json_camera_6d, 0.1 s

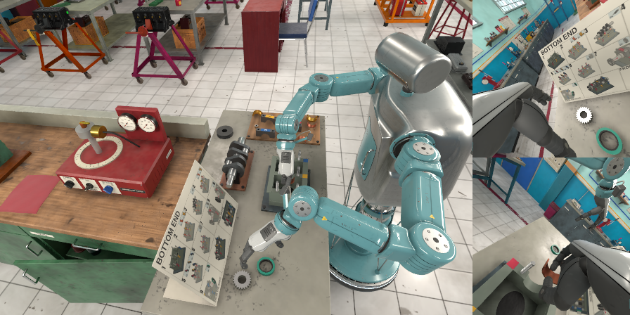R 190 95 1023, 8 71 70, -20 70 -68, 7, tips 18 31 107, 18 62 108, 6 45 63. L 75 272 775, 7 71 70, 91 -33 24, 96, tips 15 12 123, 21 -106 124, 4 -106 125. Base. Camera 938, -7 -71 -70
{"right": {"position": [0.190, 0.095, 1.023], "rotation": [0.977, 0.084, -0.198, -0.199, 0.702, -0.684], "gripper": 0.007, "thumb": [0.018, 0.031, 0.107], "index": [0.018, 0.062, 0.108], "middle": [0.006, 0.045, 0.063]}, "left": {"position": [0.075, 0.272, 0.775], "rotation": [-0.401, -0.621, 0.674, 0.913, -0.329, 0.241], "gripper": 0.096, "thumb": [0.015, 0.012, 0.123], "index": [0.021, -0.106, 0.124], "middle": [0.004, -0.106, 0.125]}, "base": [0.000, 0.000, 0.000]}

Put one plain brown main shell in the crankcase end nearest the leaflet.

{"right": {"position": [0.190, 0.107, 1.033], "rotation": [0.977, 0.088, -0.194, -0.199, 0.699, -0.686], "gripper": 0.000, "thumb": [0.018, 0.035, 0.104], "index": [0.019, 0.057, 0.105], "middle": [0.006, 0.045, 0.063]}, "left": {"position": [0.075, 0.272, 0.775], "rotation": [-0.401, -0.621, 0.673, 0.913, -0.329, 0.241], "gripper": 0.096, "thumb": [0.015, 0.012, 0.123], "index": [0.021, -0.106, 0.124], "middle": [0.004, -0.106, 0.125]}, "base": [0.000, 0.000, 0.000]}
